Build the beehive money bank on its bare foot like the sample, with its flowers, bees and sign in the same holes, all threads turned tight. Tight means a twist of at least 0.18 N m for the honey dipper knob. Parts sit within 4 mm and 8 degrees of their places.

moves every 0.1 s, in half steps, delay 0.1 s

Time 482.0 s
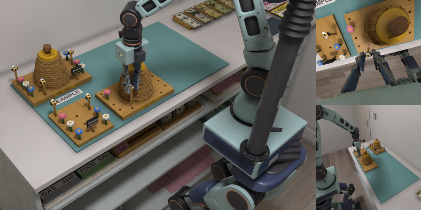C542 R487726523500600499574500567024e555603508

R500500500
hold
hold
R501502497
R504504494
R506504493
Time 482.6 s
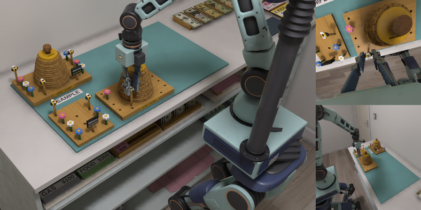C542 R487726522500600499574500567024e555603508

R506504493
R505506496
R501510497
R500510500
R498510501
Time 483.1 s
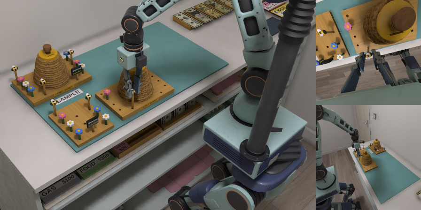C542 R488728521500600500574500567024e555603508

R500510500
R500510500
R500508500
R500508500
hold
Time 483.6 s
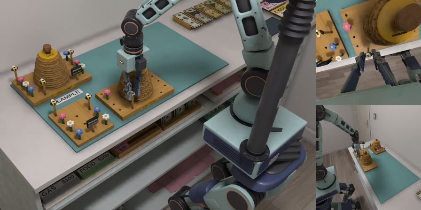C542 R488731521500600500574500567024e553604509

hold
hold
R500500500500500500511
hold
hold
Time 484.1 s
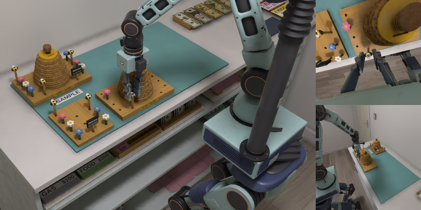C542 R488731521500600500574500567036e553604509

hold
R500492500
R500474500
R497450499
R494428496
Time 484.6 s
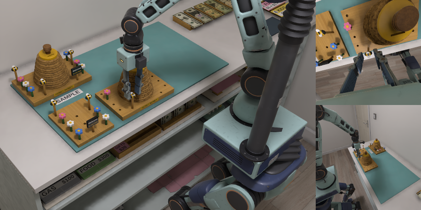C542 R488725521500600500574500567036e556602507

R479436481500500500518
R454468457
R434498441
R427512435e441524505
R428516437e439528504
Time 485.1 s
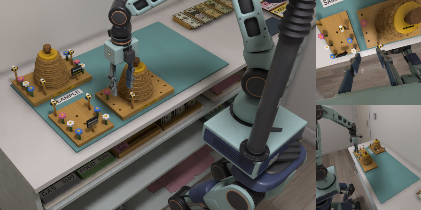C542 R475718509500600500574500567054e551604505

R428518437501498502500
R430518436
R433516439
R446518453
R466524471
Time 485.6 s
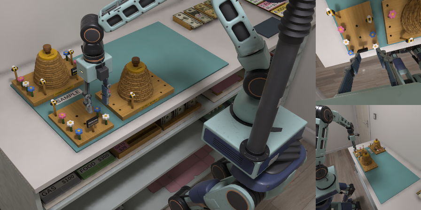C542 R457723493501600500573499568054e535613503

R486522488
hold
hold
hold
hold
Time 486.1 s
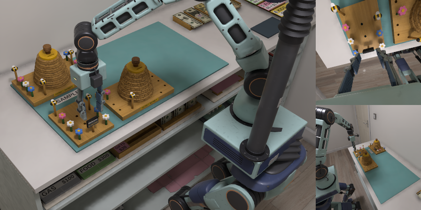C542 R455725492500600500573500568053e533615502

R500512500
R500526500
R500532500
R500530500
R502528499
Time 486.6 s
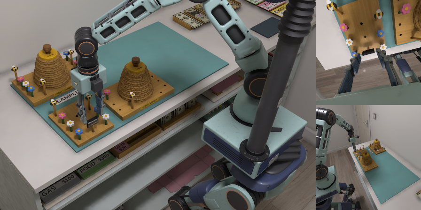C542 R455731492500600500573500568054e530617503

R502524499
R500512500
hold
hold
R500500500500500500478
hold
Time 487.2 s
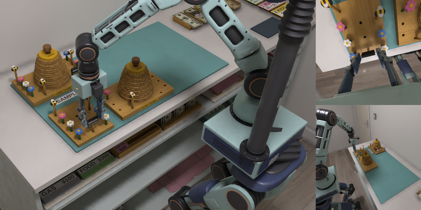C542 R455734491500600500573500568054e529618503

hold
hold
hold
hold
hold
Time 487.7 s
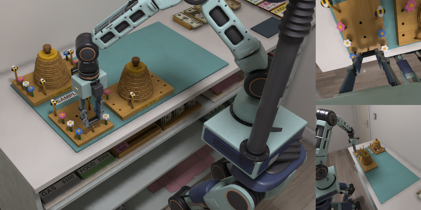C542 R455734491500600500573500568043e529618503

hold
R500482500
R500462500
R500442500
R506432504
R529436518
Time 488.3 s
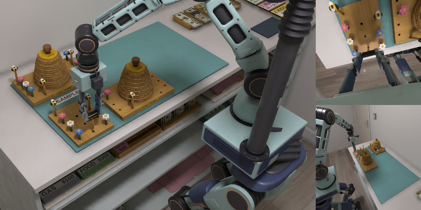C542 R456723492499600500574500568043e534614502

R560452534
R580478545
R588496550
R587504552
R587502552
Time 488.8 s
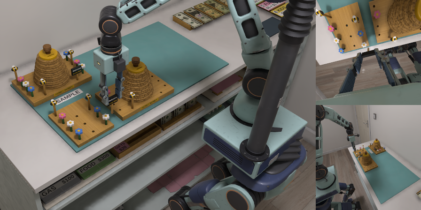C542 R476717504499600500573501568043e553603503

R589502552
R588502550
R591504551
R590502553
R580502562501502497500
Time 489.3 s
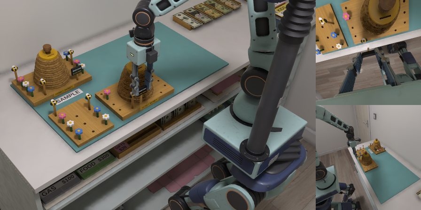C542 R501718518499600500573501568043e570597500

R570502573
R550504588
R530506596
R516516591
R510528576
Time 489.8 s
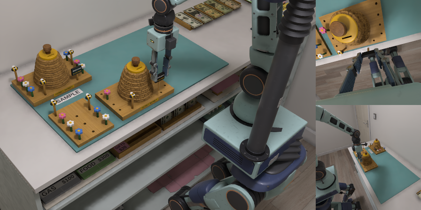C542 R513720541500600499574500567043e572597504

R505536543
R502538514
R500524500
hold
R499500498
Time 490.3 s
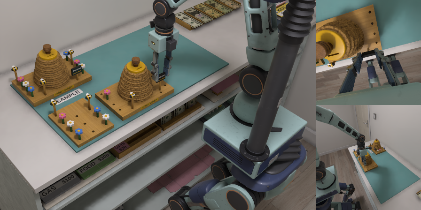C542 R513727547500600500574500567043e568599510

hold
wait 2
R501500497
R505502496
R506504493
R506504493
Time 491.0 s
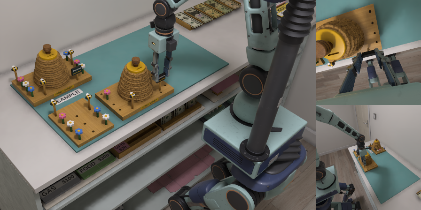C542 R514728546500600500574500567043e568599509

R504504494
R502508495
R501510497
R500510500
R500510500
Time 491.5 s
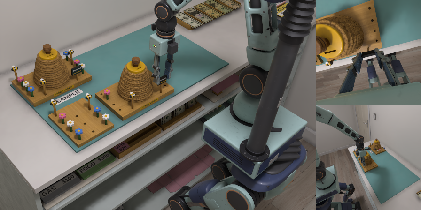C542 R515730545500600500574500567043e567599510

R500510500
R500510500
R500510500
R500508500
hold
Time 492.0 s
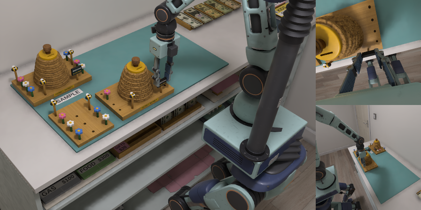C542 R515732545500600500574500567043e566600511

hold
hold
R500500500500500500510
R500500500500500500509
hold
